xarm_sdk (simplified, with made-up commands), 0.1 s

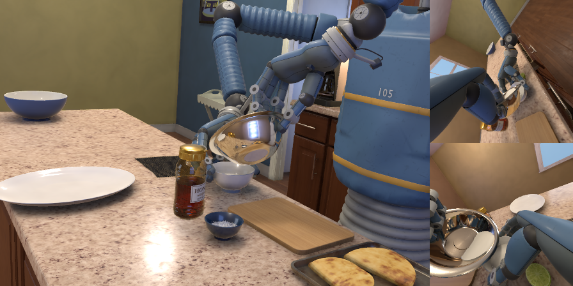R 667 -71 973, 10 82 -56, 99 -12 0, 112, tips 26 -2 198, 42 138 200, 11 134 199, -19 69 90. L 618 57 1131, 42 7 -91, -24 97 -4, 0, tips 26 -60 197, 35 -83 200, 7 -84 199, -22 -96 193. Camera 1380 940 1352, -53 -81 -24, -84 53 7
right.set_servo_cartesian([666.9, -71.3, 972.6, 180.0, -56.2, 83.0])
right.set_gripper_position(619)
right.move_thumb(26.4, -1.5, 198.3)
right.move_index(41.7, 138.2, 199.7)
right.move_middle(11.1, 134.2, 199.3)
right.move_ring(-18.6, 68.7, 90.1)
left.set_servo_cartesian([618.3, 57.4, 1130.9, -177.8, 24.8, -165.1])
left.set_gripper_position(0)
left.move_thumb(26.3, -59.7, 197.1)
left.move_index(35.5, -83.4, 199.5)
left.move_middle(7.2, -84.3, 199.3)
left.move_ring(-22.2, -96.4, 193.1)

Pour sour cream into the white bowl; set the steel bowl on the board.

right.set_servo_cartesian([666.9, -71.5, 972.9, 180.1, -56.2, 82.9])
right.set_gripper_position(535)
right.move_thumb(27.0, 8.5, 199.4)
right.move_index(41.2, 134.3, 199.7)
right.move_middle(11.5, 128.2, 198.4)
right.move_ring(-18.6, 68.8, 90.2)
left.set_servo_cartesian([618.0, 55.8, 1132.8, -178.2, 25.2, -165.2])
left.move_thumb(25.0, -84.0, 188.1)
left.move_index(35.7, -63.9, 191.6)
left.move_middle(7.5, -77.1, 195.3)
left.move_ring(-21.5, -92.4, 191.9)
